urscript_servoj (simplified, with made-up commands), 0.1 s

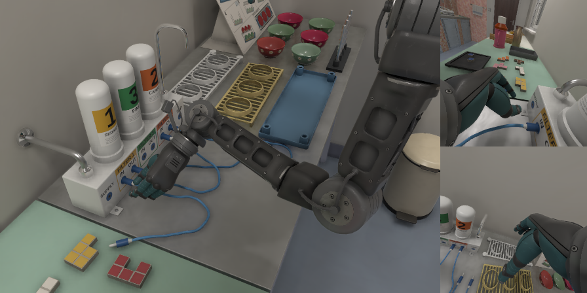R joints 78 25 -68 123 46 -116 94, 461 -32 406, 8 5 -100, 96 -26 7, 96, tips 15 -12 123, 21 106 124, 4 106 125, -13 107 122. L joints 1 19 -18 100 -37 -88 143, 519 381 88, 68 22 -70, 31 -95 1, 11, tips 15 -28 124, 15 -65 125, 6 -44 71, -10 -41 65. Torso joints 449. Base. Camera 94 859 737, 31 -69 -65, -91 -41 0
right: servoj([1.3628, 0.4385, -1.1807, 2.1423, 0.7974, -2.0169, 1.6410])
right: rq_move(0)
right: set_thumb([0.015, -0.012, 0.123])
right: set_index([0.021, 0.106, 0.124])
right: set_middle([0.004, 0.106, 0.125])
right: set_ring([-0.013, 0.107, 0.122])
left: servoj([0.0175, 0.3351, -0.3062, 1.7476, -0.6402, -1.5402, 2.4894])
left: rq_move(225)
left: set_thumb([0.015, -0.028, 0.124])
left: set_index([0.015, -0.065, 0.125])
left: set_middle([0.006, -0.044, 0.071])
left: set_ring([-0.010, -0.041, 0.065])
set_torso([0.449])
set_base([0.000, 0.000, 0.0000])

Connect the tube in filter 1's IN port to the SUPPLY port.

left: servoj([0.0148, 0.3044, -0.2589, 1.7312, -0.6750, -1.6226, 2.5368])
left: set_thumb([0.015, -0.028, 0.125])
left: set_middle([0.006, -0.044, 0.073])
set_base([0.000, 0.000, -0.0001])
